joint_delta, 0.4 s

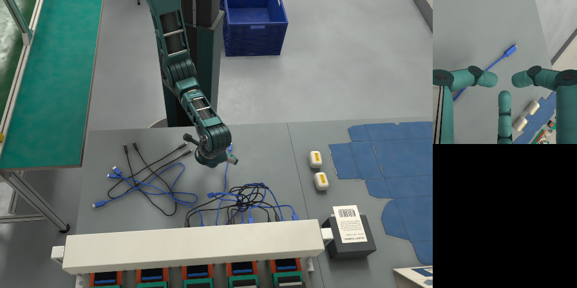R joints -46 16 83 -8 -113 -97, 259 283 71, -57 19 -80, -55 63 54, 22, tips 0 -19 137, 17 10 136, -16 10 137. Torso joints 752. Base. Camera 838 427 1086, -50 -15 -85, -35 94 4

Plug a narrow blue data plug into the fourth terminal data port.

R400596286420501566499t500501500i500500500m500500500
